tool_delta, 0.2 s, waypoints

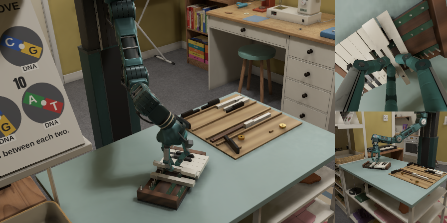R -27 767 1061, -1 100 -3, -99 -1 -11, 9, tips 0 -11 152, 15 9 154, -9 5 152. Base. Camera 836, -3 47 88, 100 6 0

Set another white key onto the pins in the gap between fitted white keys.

R500499502500504501491t500503499i491495496m504497498 B500500500
